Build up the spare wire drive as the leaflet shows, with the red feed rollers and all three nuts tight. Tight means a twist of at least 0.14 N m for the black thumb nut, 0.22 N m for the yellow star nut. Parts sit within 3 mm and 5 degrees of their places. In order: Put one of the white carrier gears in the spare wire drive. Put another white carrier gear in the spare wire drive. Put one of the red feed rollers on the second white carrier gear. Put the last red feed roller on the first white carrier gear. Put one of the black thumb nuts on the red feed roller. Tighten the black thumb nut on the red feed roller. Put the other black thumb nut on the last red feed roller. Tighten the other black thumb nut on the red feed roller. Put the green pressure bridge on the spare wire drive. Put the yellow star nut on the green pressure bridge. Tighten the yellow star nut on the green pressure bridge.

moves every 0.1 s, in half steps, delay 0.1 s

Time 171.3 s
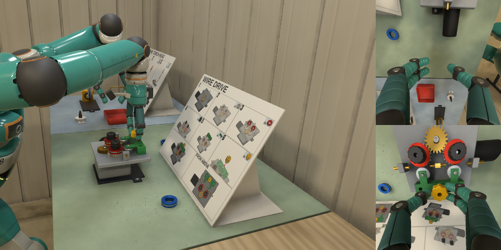C520 R467580465501600501474499596024t500480645i512520646m488520646e431532399 L439568509499600500407500464035t500526645i512475647m488474647e415521578

R501500503500610500500
R501498503500612500500e497488501
R501498503502612501500
R501500503502612501500
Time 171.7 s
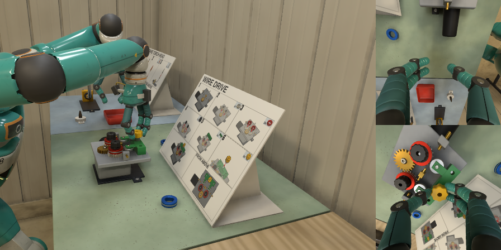C520 R466580465500600501555499584024t500480645i512520646m488520646e431530399 L439568509499600500407499464035t500526645i512475647m488474647e415521578

R503500504500612500500e496486500
R503498504500610500500
R504500502500610500500
R504500502500608500500
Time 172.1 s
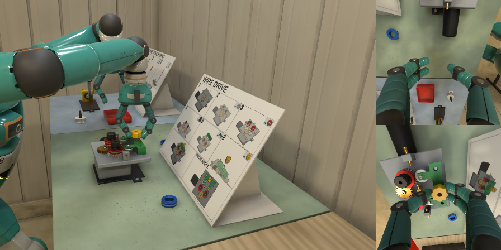C520 R466580466500600501599500515024t500480645i512520646m488520646e431528400 L439568509499600500407500464035t500526645i512475647m488474647e415521578

R504498502500592500500e497490501
R504498500500574500500
R503500499500566500500
R503500499500566500500e497488501
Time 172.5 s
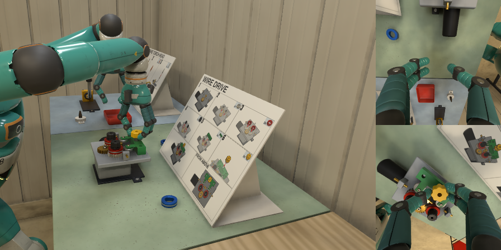C520 R466580466500600501588501452024t500480645i512520646m488521646e430526400 L439568509499600500407499464035t500526645i512475647m488474647e415521578

R503498499500566500500
R503498499500562500500
R501500498500546500500
R499500497500530500500i500486494m500481493
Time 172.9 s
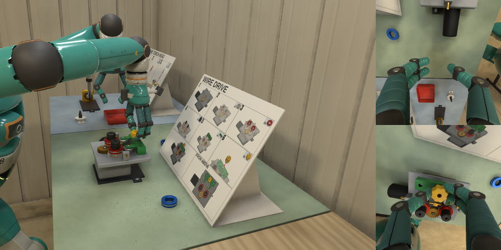C520 R467580467500600502557501418022t500480645i512518646m488521646e430525400 L439568510499600500407499464035t500526645i512475647m488474647e415521578

R499498497500524500500
R500500500500496500500
hold
hold
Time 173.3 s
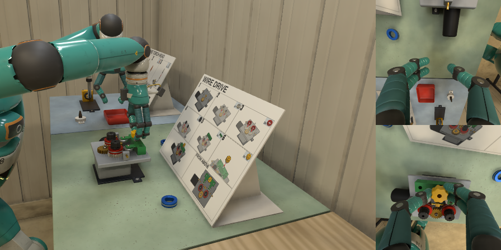C520 R467580467500600502553501415022t500480645i512518646m488521646e430525401 L439568509499600500407499464035t500526645i512475647m488474647e415521578

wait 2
R498498499t500517493i500489496m500485495
R498496499t500506498i500496499m500495499
R498488499t500499500i500501500m500501500
R499478497t500498500i500502500m500502500
R494466490500498500500t500497500i500503500m500503500
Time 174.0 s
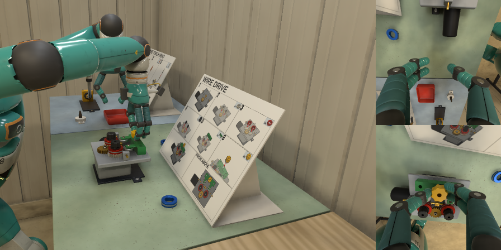C520 R467579467500600502553501415026t500478646i512520646m488523647e430525401 L440568509499600500407499464035t500526645i512475647m488474647e415521578

R489462478500492500500t500497500i500504500m500504500
R476470454500484500500t500488500i500513500m500512500
R464478430500478500500t500485500i500516500m500513500e486484421
R457484417499476502500e478482410
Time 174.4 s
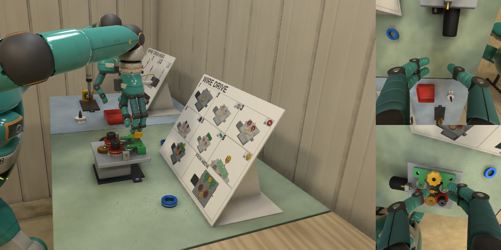C520 R462572459501600502560501420041t500471646i512527646m488530647e428521394 L439568510499600500407499464035t500526645i512475647m488474647e415521578

R455486416499474502500e477490417
R456490419497474501500e471494416
R457492417497474501500e468498418
R455492416499474502500t500499500
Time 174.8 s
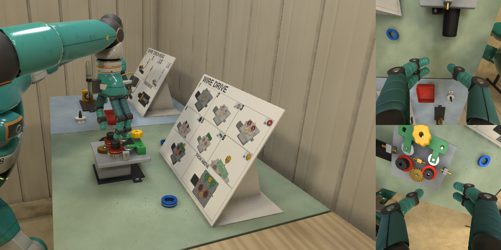C520 R452569441501600501574500433058t500462645i512537646m488537647e423518375 L439568509499600500407499464035t500526645i512475647m488474647e415521578

R455492416498476504500
R457492417498476504500
R460494421499476502500
R468496439499480502500
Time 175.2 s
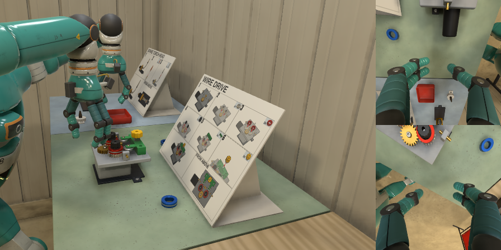C520 R442567422500600500586500449059t500461645i512537646m488537647e413519357 L439568509499600500407499464035t500526645i512475647m488474647e415521578

R478498460499488502500
R489500481500494500500
hold
hold
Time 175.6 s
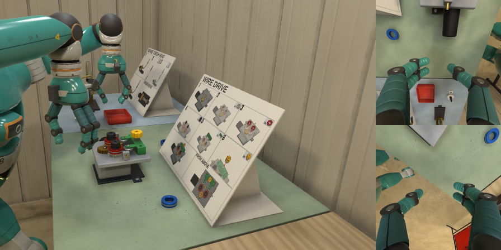C520 R438567415500600500590500456059t500461645i512537646m488537647e406520348 L439568509499600500407499464035t500526645i512475647m488474647e415521578

hold
hold
hold
hold
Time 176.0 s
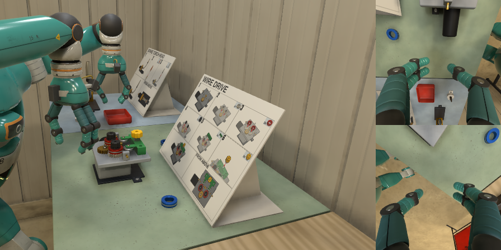C520 R438567415500600500590500456059t500461645i512537646m488537647e406520348 L439568509499600500407499464035t500526645i512475647m488474647e415521578

hold
hold
hold
hold
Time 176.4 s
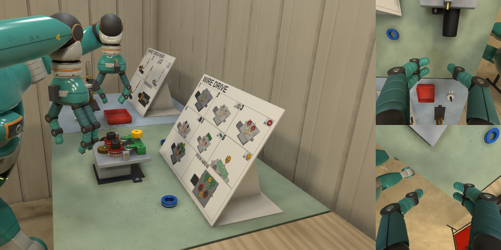C520 R438567415500600500590500456059t500461645i512537646m488537647e406520348 L439568509499600500407499464035t500526645i512475647m488474647e415521578

done
